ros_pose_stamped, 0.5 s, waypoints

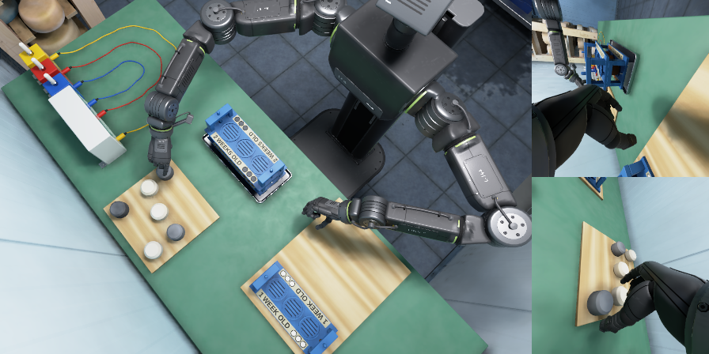R 683 -249 99, 20 -15 -97, 64 77 1, 48, tips 13 -2 105, 13 80 106, 5 36 62, -9 34 55, -18 33 49. L 464 182 100, 64 1 -77, 0 100 0, 30, tips 12 -10 105, 13 -68 105, 5 -36 63, -8 -34 55, -18 -33 50. Base. Camera 678 204 1123, -19 -20 -96, -75 66 1
right_pose: {position: {x: 0.6832, y: -0.2489, z: 0.0988}, orientation: {x: 0.340, y: 0.932, z: -0.036, w: 0.120}}
right_gripper: {position: 0.0481}
right_thumb: {thumb_x: 0.0128, thumb_y: -0.0024, thumb_z: 0.1047}
right_index: {index_x: 0.0126, index_y: 0.0804, index_z: 0.1058}
right_middle: {middle_x: 0.0050, middle_y: 0.0363, middle_z: 0.0624}
right_ring: {ring_x: -0.0087, ring_y: 0.0344, ring_z: 0.0552}
right_little: {little_x: -0.0179, little_y: 0.0331, little_z: 0.0492}
left_pose: {position: {x: 0.4645, y: 0.1824, z: 0.0995}, orientation: {x: -0.001, y: 0.941, z: 0.003, w: 0.339}}
left_gripper: {position: 0.0298}
left_thumb: {thumb_x: 0.0125, thumb_y: -0.0100, thumb_z: 0.1046}
left_index: {index_x: 0.0126, index_y: -0.0684, index_z: 0.1053}
left_middle: {middle_x: 0.0051, middle_y: -0.0364, middle_z: 0.0625}
left_ring: {ring_x: -0.0081, ring_y: -0.0340, ring_z: 0.0554}
left_little: {little_x: -0.0176, little_y: -0.0332, little_z: 0.0502}
base: {forward: 0.0000, left: 0.0000, turn_left: 0.000}

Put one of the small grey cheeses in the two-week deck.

right_pose: {position: {x: 0.7078, y: -0.2501, z: 0.0679}, orientation: {x: 0.378, y: 0.920, z: -0.040, w: 0.098}}
right_gripper: {position: 0.0477}
right_thumb: {thumb_x: 0.0128, thumb_y: -0.0022, thumb_z: 0.1047}
right_index: {index_x: 0.0126, index_y: 0.0811, index_z: 0.1058}
right_middle: {middle_x: 0.0050, middle_y: 0.0363, middle_z: 0.0625}
right_ring: {ring_x: -0.0087, ring_y: 0.0333, ring_z: 0.0551}
right_little: {little_x: -0.0175, little_y: 0.0331, little_z: 0.0499}
left_pose: {position: {x: 0.4643, y: 0.1831, z: 0.0978}, orientation: {x: 0.000, y: 0.941, z: 0.004, w: 0.339}}
left_gripper: {position: 0.0303}
left_thumb: {thumb_x: 0.0123, thumb_y: -0.0095, thumb_z: 0.1047}
left_middle: {middle_x: 0.0050, middle_y: -0.0364, middle_z: 0.0622}
left_ring: {ring_x: -0.0082, ring_y: -0.0341, ring_z: 0.0548}
left_little: {little_x: -0.0180, little_y: -0.0331, little_z: 0.0498}
